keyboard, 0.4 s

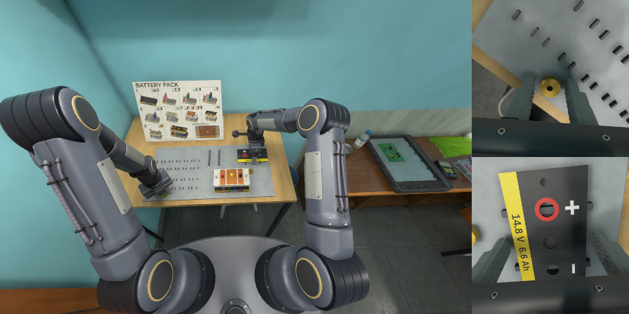R 84 714 532, 0 100 0, -4 0 100, 94. L -310 719 318, 0 100 0, 77 0 64, 34. Base. Camera 742, 0 81 58, 100 0 0

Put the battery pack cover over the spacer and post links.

R> x40
